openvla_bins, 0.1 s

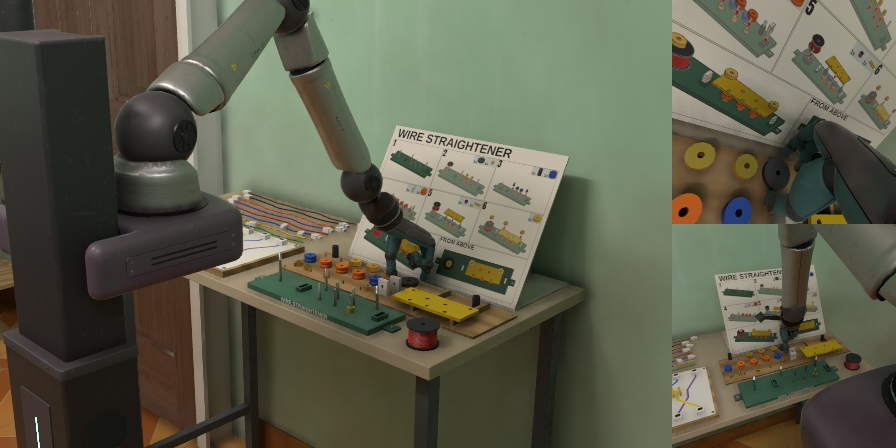R 142 103 1737, 0 96 29, 91 -12 41, 31, tips 15 15 124, 15 79 125, 6 43 74, -9 40 66, -22 39 60. Base. Camera 632, 0 -95 -30

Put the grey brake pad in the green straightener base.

128 128 128 128 128 128 81 128 128 128 128 128 128 128 128 128 128 128 128 128 128 128 128 128 128
